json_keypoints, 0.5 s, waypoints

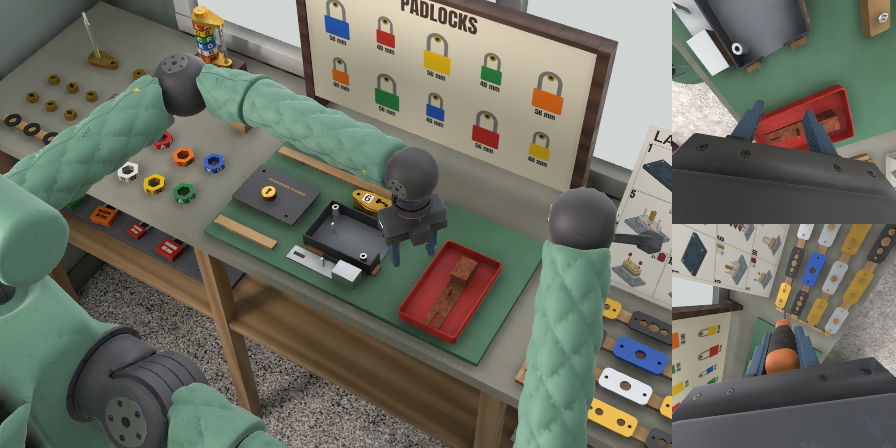R 571 -697 281, 44 0 -90, -75 -55 -36, 29. L 588 -389 88, 1 -1 -100, 78 -62 1, 56. Camera -283 -877 1361, 52 39 -76, 54 -84 -6
{"right": {"points": [518.3, -696.6, 389.0, 589.0, -683.5, 289.8, 552.1, -710.4, 272.1]}, "left": {"points": [586.8, -387.9, 207.7, 617.3, -412.2, 88.1, 558.1, -365.2, 87.3]}}

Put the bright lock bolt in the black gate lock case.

{"right": {"points": [518.0, -696.9, 389.2, 578.1, -691.6, 285.0, 562.4, -703.0, 277.4]}, "left": {"points": [533.8, -300.3, 211.1, 539.1, -339.9, 91.4, 528.3, -262.0, 90.9]}}
